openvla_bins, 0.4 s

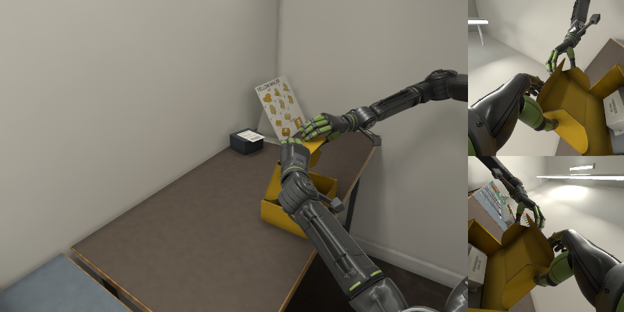R 246 -43 902, -80 56 21, -46 -34 -82, 70, tips 14 4 124, 21 89 125, 4 90 126, -13 90 121, -27 90 109. L 154 21 789, -16 14 98, -37 91 -19, 72, tips 14 -3 124, 21 -90 125, 4 -90 125, -13 -90 121, -28 -91 108. Base. Camera 1396, -4 -88 -46

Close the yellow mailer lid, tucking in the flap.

151 153 123 149 91 128 179 128 128 128 128 128 128 128 128 128 128 128 128 128 128 128 151 152 123 139 144 166 149 128 128 128 128 129 128 128 128 128 128 128 128 128 128 128 128 128 128
